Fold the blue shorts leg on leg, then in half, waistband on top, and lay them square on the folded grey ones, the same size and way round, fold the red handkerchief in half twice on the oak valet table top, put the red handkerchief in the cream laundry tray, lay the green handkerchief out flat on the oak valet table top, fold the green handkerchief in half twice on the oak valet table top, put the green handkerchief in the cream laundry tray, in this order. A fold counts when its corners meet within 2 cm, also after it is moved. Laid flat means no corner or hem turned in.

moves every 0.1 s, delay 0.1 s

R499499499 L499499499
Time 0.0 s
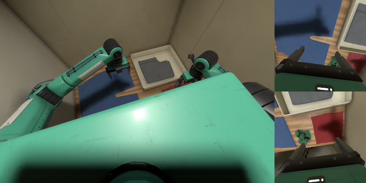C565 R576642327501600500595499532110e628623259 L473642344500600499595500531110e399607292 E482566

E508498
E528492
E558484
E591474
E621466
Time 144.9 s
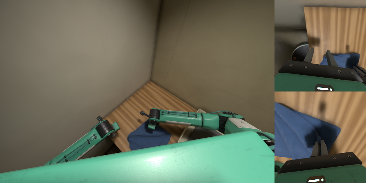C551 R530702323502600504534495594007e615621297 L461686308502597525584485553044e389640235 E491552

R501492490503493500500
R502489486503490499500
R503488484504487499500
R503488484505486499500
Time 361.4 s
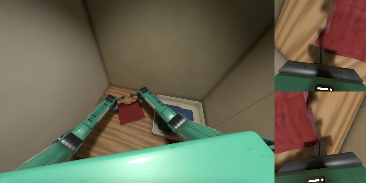C551 R505716393484595526472471591002e558636302 L452716377503595531527529408001e418638276 E491552

R498508511 L497509511
R499505508 L497507508
R500502504
hold
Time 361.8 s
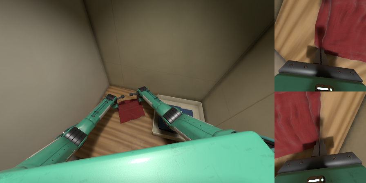C551 R504721398483595526472471591002e551630308 L451721382503595531527529408001e423635282 E491552

R500499498
hold
R500499498500500500518 L500499499500500500518
hold
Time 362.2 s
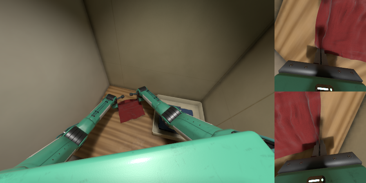C551 R504721399484595526472470591002e550630309 L451721382503595531527529408001e423635282 E491552

hold
hold
R501498498500500500520 L500498499501500500520
hold
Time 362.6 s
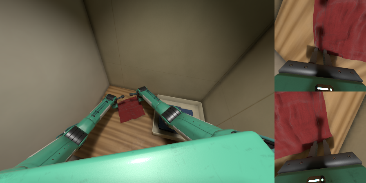C551 R503721399484595526472471591030e550630308 L451721382503595531527529408029e423635282 E491552

hold
hold
R500498499500500500504 L500499499500500499504
R501497500499500502500 L499498500499501498500
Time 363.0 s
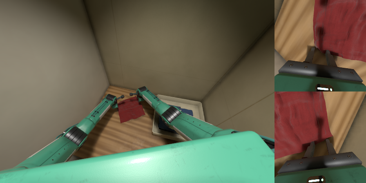C551 R504721399484595525472471591044e550630309 L451721382503595532527530408043e423635282 E491552

R501496501497499504500 L497496501499501496500
R501493501495498506500 L497493502499501494500
R499488500493498507500 L498489501498501494500
R500481497493499504500 L501482499496501495500
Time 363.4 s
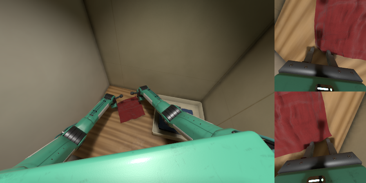C551 R503720400477595520472474592044e550627311 L449720383510595530528526408043e421634282 E491552

R500476494493499500500 L504476497494500496500
R500474491492500498500 L507474494493500497500
R499476488492500497500 L509477491492500498500
R499483482492500497500 L513484486492500498500
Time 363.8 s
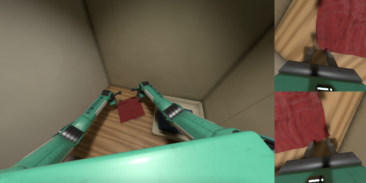C551 R503710398477597509472484595044e553627312 L451710382515596522529517406043e418633283 E491552

R500490476492500498500 L516489482492500498500
R501495475494500499500 L517494480494500498500
R501496478496500499500 L515496482495500498500
R501498481497500499500 L511499485
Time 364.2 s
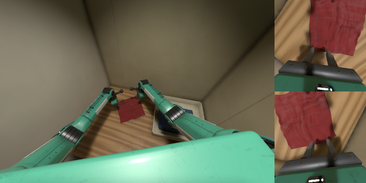C551 R503707390479598501471493596044e555630308 L457707376517598513529507405043e419634282 E491552

R500499487497500499500 L507498490498500499500
R500500493 L503500494
hold
hold
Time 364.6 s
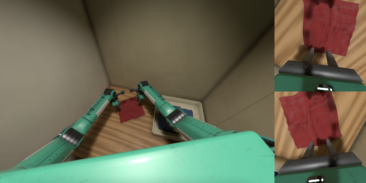C551 R503707385481598497471497596044e557633306 L460707372519598509529503404043e419635280 E491552

hold
hold
hold
R499503498500499500497 L503503496499499501500
R498507497500498500497 L505507494
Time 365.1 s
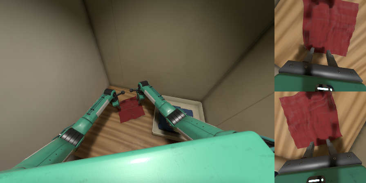C551 R503707385481598497471497596044e557633306 L460707372519598509529503404043e419635280 E491552

R497512496499496499500 L508512492499497501500
R497515496499496499500 L508516491498496501500
R497518495499496499500 L508519491498496501500
R498520494500496499500 L506519493498496501500
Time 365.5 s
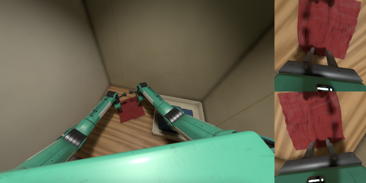C551 R502713383482598495466499594041e554631307 L463713369517598507533501406043e422636279 E491552

R499518495500497499500 L504519495
R501516496 L504516497
R500513496 L502513497
R500509496 L501509498
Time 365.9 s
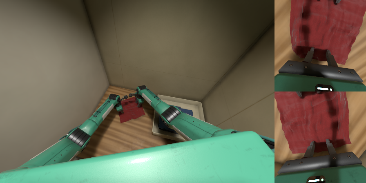C551 R501722382483598493463500593041e549629309 L465721367516599506536500407043e427637280 E491552

R501503498 L501504498
hold
hold
hold
hold
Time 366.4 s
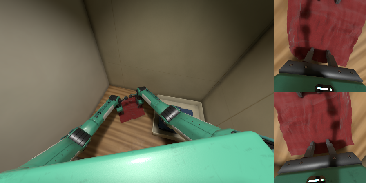C551 R501723381483598494463500593041e548629309 L465723367516599506536500407043e428637280 E491552

hold
hold
R500498498
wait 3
L500500499
R500500499 L500501499
R500501498 L501501499
R500502498 L501501499
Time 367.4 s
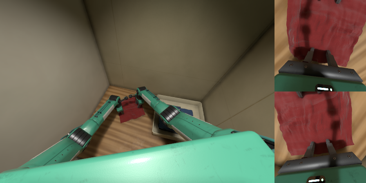C551 R501723382483598494463500593041e548629309 L465723367516599506536500407043e428637280 E491552

R500502498 L500502499
R500501499 L500503499500500500497
R500501498500500500494 L500503499500500500490
L500502499
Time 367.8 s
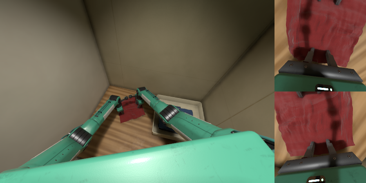C551 R501724382483598494463500593041e546628311 L466724368516599506536500407034e429636282 E491552

hold
R500502499
R500502499500500500492 L499502498500500500494
R500501498
